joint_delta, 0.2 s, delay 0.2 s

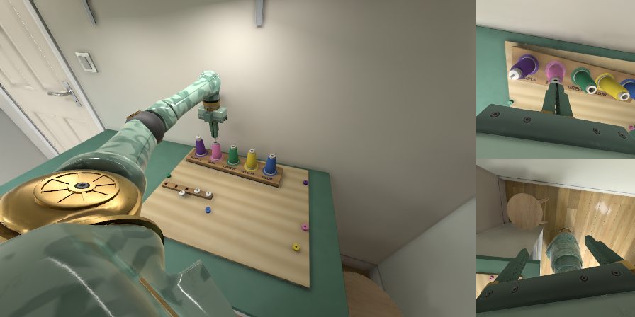R joints 105 74 -87 125 -124 119 -128, 388 -326 220, -1 0 -100, -65 -76 1, 110. L joints 72 65 -45 58 114 -126 57, 489 608 165, 0 0 -100, 44 -90 0, 4. Torso joints 300. Base. Head 48 39. Camera 138 64 546, 52 58 -63, 74 -67 0

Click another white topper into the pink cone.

L482499502502488525488496 B500500500 E499500
